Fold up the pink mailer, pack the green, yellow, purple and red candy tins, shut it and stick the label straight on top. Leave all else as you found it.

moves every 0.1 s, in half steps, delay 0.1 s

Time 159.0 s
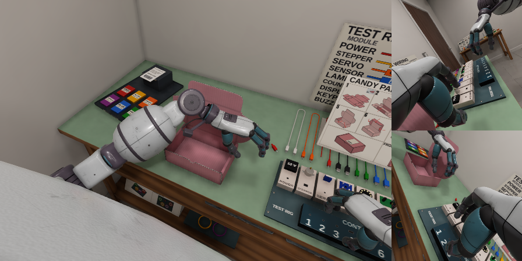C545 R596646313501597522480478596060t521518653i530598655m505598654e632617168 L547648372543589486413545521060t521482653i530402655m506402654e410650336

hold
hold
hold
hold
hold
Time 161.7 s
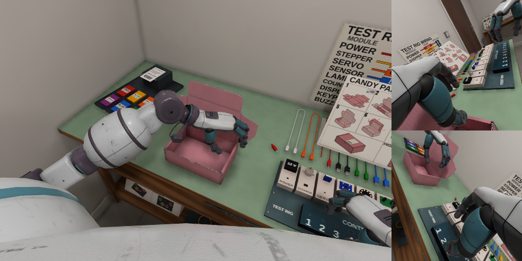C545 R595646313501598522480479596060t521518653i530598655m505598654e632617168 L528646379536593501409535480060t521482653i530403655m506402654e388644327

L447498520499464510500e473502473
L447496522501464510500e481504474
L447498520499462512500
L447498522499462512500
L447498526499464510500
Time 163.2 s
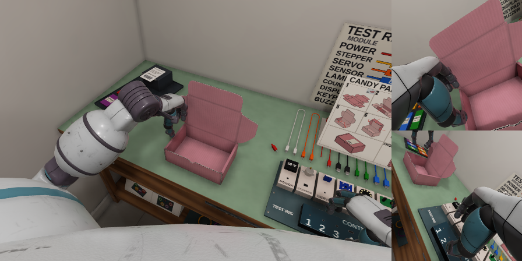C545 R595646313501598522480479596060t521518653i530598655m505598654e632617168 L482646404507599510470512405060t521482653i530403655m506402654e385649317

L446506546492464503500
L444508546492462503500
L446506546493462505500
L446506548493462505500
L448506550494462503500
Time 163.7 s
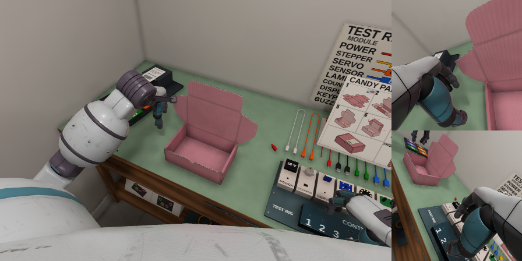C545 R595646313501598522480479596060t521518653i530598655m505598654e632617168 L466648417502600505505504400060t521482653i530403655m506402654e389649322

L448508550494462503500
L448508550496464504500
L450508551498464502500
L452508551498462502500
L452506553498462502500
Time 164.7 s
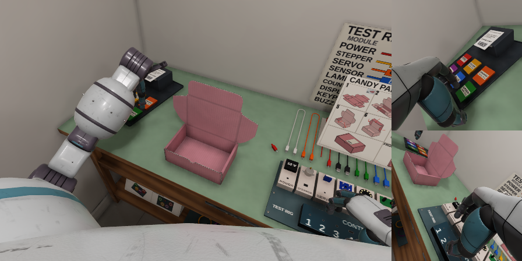C545 R595646313501598522480479596060t521518653i530598655m505598654e632617168 L438651445501600500570499429060t521482653i530403655m506402654e402645337

L458556550500474502500
L465576540500484502500
L475588529500492502500e507510493
L484582520
L491552509
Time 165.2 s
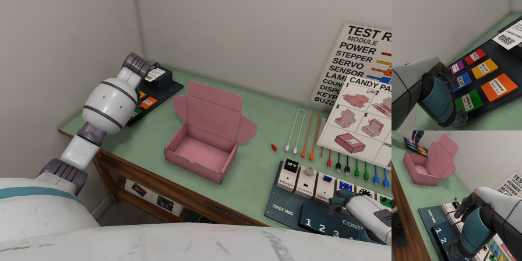C545 R595646313501598522480479596060t521518653i530598655m505598654e632617168 L427668457500600499582499443060t521482653i530403655m506402654e406646338

hold
L502502498
hold
hold
hold
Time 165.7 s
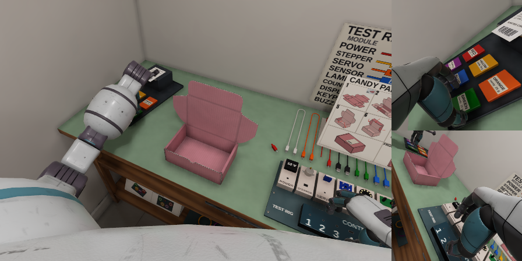C545 R595646313501598522480479596060t521518653i530598655m505598654e632617168 L427673457500600500582500443060t521482653i530403655m506402654e406647337

L502502502
L502500504
hold
hold
hold
L498518504502502500500t500498500i500501500
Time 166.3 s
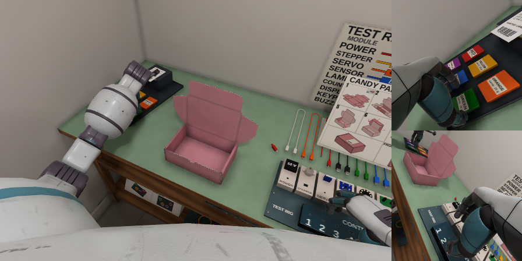C545 R595646313501598522480479596060t521518653i530598655m505598654e632617168 L427673458500600499582500443060t521482653i530403655m506402654e406647338

L497534506502504500500t500495500i500503500m500502500
L498536504t500499500i500501500m500501500
L498524504m500501500
L498518502t500501500
L498516502
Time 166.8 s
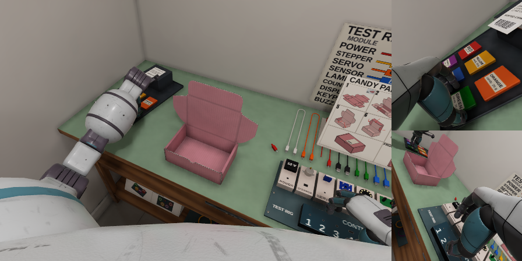C545 R595646313501598522480479596060t521518653i530598655m505598654e632617168 L426680459500600500581500441057t521481653i530404655m506403654e407648336

L500510502
L500508500
Li500499500
hold
Lt500498500i500501500m500502500
Lt500495500i500505500m500505500
hold
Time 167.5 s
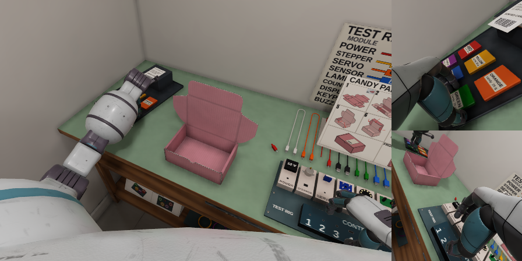C545 R595646313501598522480479596060t521518653i530598655m505598654e632617168 L426680459500600501581500441055t521480653i530404654m506405654e407648336

Lt500495500m500505500
Lt501500500i500505500m500499500
Li500501500m500499500
Lt501493499i500503499m500502499
Lt501486498i500507499m500505499
L500506500t501481497i500510498m500506498
L500490500m500505499
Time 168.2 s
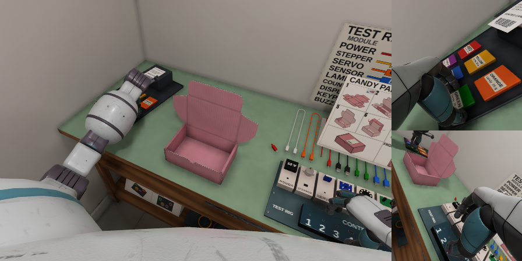C545 R595646313501598522480479596060t521518653i530598655m505598654e632617168 L426680459500600501581500441050t521478653i530408654m506408654e407648336

L500466500i500510499m500506499
L500432502
L502410498e487472523
L513400491500502500500
L522406482
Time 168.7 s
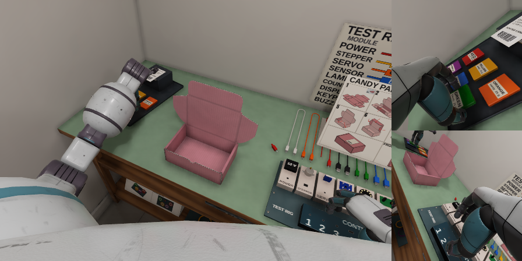C545 R595646313501598522480479596060t521518653i530598655m505598654e632617168 L426665459500600501581501441049t521477653i530408655m506408654e405644340

L540426464498512500500
L556446450498522500500
L561470443498530500500
L561488441498534500500e477512471
L559498440498536500500
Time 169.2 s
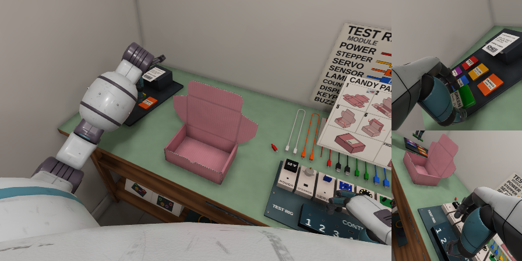C545 R595646313501598522480479596060t521518653i530598655m505598654e632617168 L440650447500600501569501427049t521477653i530408655m506408654e401645337

L559500442498536500500
L561502441498536498500
L561502441498536498500
L561500441498536498500
L561500443498538498500e484506480
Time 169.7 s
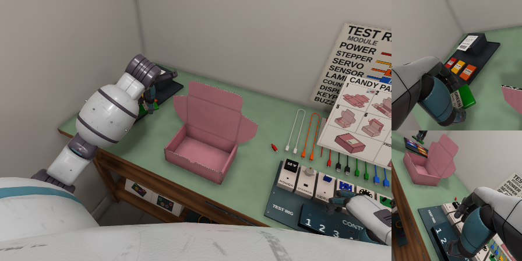C545 R595646313501598522480479596060t521518653i530598655m505598654e632617168 L456650431500600501541501409049t521477653i530408655m506408654e397649329

L563500443498538500500
L565502445498536500500
L569502445498536498500
L569502445498536498500
L570500448498536498500
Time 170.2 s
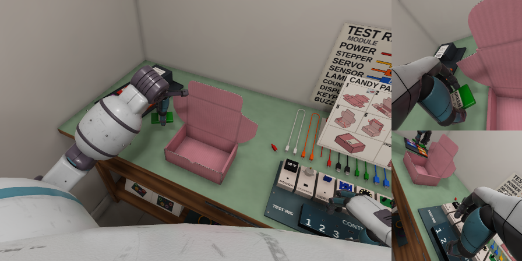C545 R595646313501598522480479596060t521518653i530598655m505598654e632617168 L474650416499600501507501400049t521477653i530408655m506408654e395650326

L572498450498536498500
L576500450498536498500e507500507
L576502450498536498500
L576502452500536498500
L574508452500536498500
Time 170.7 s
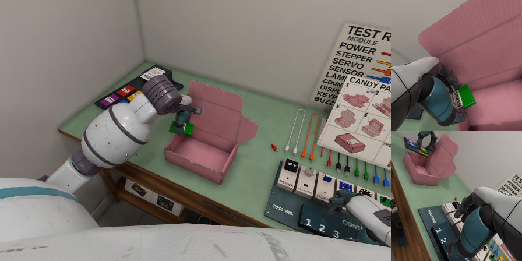C545 R595646313501598522480479596060t521518653i530598655m505598654e632617168 L494650402500600501474500404049t521477653i530408655m506408654e398650328

L563532461498530498500
L546556471498522498500
L524572485498512498500
L507574493
L500548498
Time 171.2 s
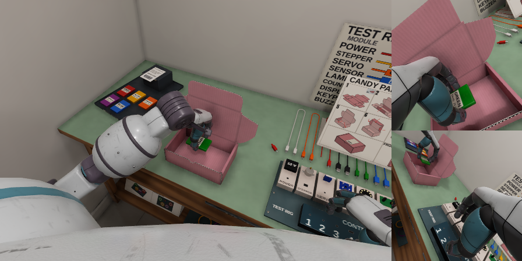C545 R595646313501598522480479596060t521518653i530598655m505598654e632617168 L506662394500600500455500411049t521477653i530408655m506408654e399654323

hold
hold
hold
L504526498
L506550499
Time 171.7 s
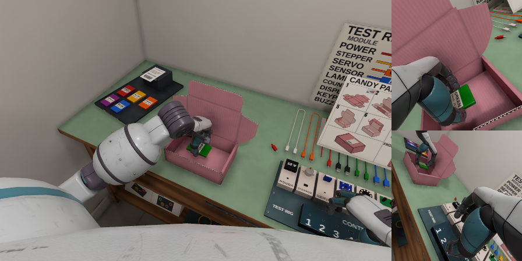C545 R595646313501598522480479596060t521518653i530598655m505598654e632617168 L506666394501600500455500411049t521477653i530408655m506408654e399656321

L506558497
L506552497
L504540498
L502528498
L500514498
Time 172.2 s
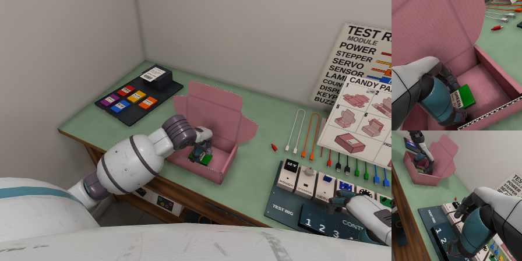C545 R595646313501598522480479596060t521518653i530598655m505598654e632617168 L508680394500600500455500411049t521477653i530408655m506408654e399659316

L500506500
hold
hold
L500500498500502500500t501488499i500508499m500505499
Lt500496500i500503500m500502500
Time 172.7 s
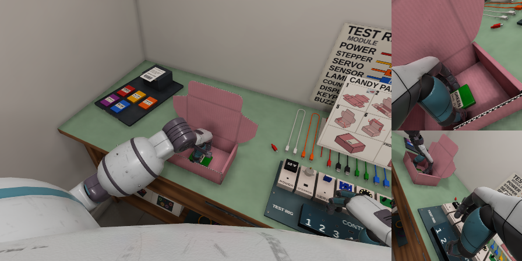C545 R595646313501598522480479596060t521518653i530598655m505598654e632617168 L508681394501600500454500411049t521477653i530408655m506408654e399659315

L500500500t500501500i500499500m500499500
hold
Li500499500m500499500
Lt500500499i500499500m500499500
Lt500502500i500497500m500497500
Lt500506500i500492500m500494500
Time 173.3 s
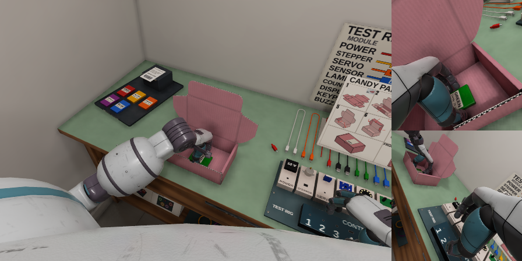C545 R595646313501598522480479596060t521518653i530598655m505598654e632617168 L508681394501600500454500411054t521480653i530406655m506406655e399659316

Li500491500
Lt500503500i500496500
hold
Lt500499500
L500496500
L500476500
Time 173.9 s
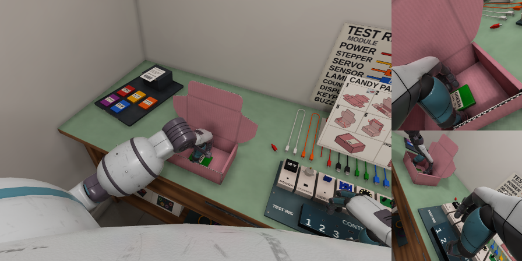C545 R595646313501598522480479596060t521518653i530598655m505598654e632617168 L508681394500600500454500411064t521484653i530400655m506401655e399659316

L500450500
L500422502
L500402502500498500500t500499500i500501500
L489398509500494500500
L472408519500490500500m500501500
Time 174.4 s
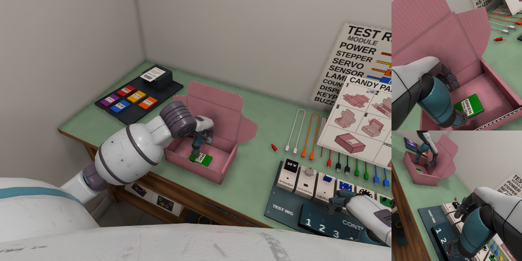C545 R595646313501598522480479596060t521518653i530598655m505598654e632617168 L507660394501600501456501410063t521484653i530400655m506400655e401654324

L446438536500480502500
L422472549498470502500
L409494556498464500500
L407500558500462500500
L409502560500462502500
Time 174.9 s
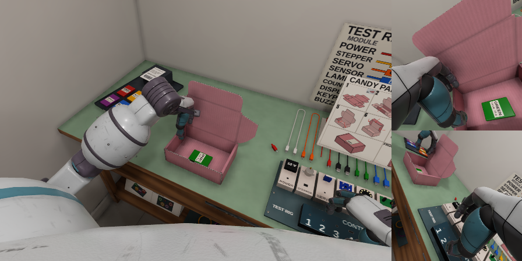C545 R595646313501598522480479596060t521518653i530598655m505598654e632617168 L487651407502600500482500402062t521483653i530401655m506401655e396651325

L414502565500464504500e482488502
L419502571502464502500e489486511
L423502578502464502500
L432504583500464502500
L439500590502466502500
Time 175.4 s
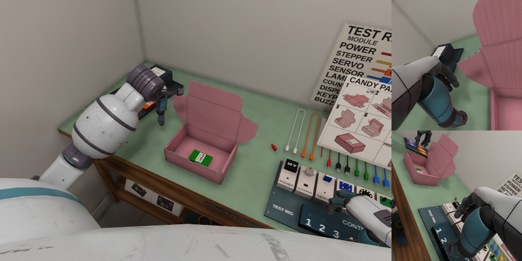C545 R595646313501598522480479596060t521518653i530598655m505598654e632617168 L467651425501600500512500401062t521483653i530401655m506401655e394649326

L443502592502466502500
L445502592502466502500
L447502595502466502500
L447502595502466502500
L447502595502466502500e529468550
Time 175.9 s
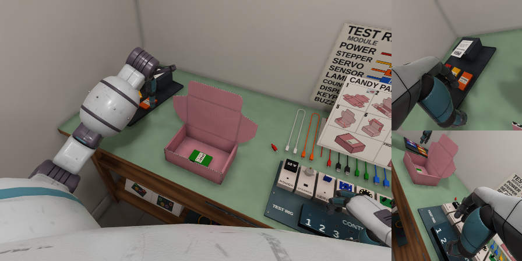C545 R595646313502598522480479596060t521518653i530598655m505598654e632617168 L450651452501600499546499411062t521483653i530401655m506401655e403643340

L447502595504468502500
L447502595504468502500
L447504595502468502500
L447514593504468502500
L452528585504472502500
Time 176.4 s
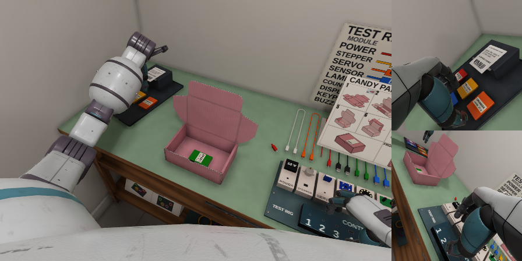C545 R595646313502598522480479596060t521518653i530598655m505598654e632617169 L435653478501600499571499430062t521483653i530401655m506401655e415632355

L460552568504480502500
L468572549504488502500
L476586532
L485580522
L493550511
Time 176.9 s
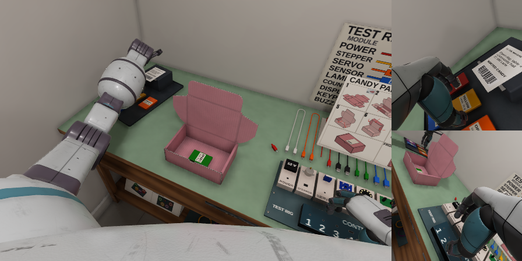C545 R595646313501598522480479596060t521518653i530598655m505598654e632617169 L426671490501600499578499437062t521483653i530401655m506401655e423629360

L498518504
hold
hold
L500516502
L497530506500498500500t500499500i500501500
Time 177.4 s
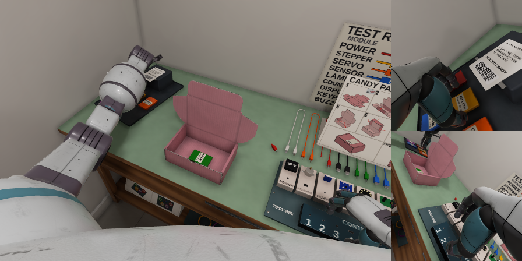C545 R595646313501598522480479596060t521518653i530598655m505598654e632617168 L426674491500600501578500437062t521483653i530401655m506401655e424629360

L498532504
L500524502
L500520500
L500518498
hold
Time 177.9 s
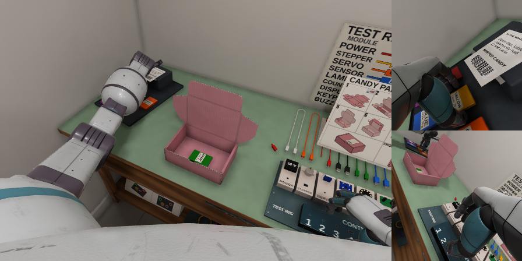C545 R595646313501598522480479596060t521518653i530598655m505598654e632617168 L425680492500600501578500438061t521483653i530401655m506402654e425630360

L500510500
Li500501500
hold
Lt500498500i500502500m500502500
Lt500495500i500505500m500505500
hold
Li500505500m500505500
Lt500496500i500505500m500505500
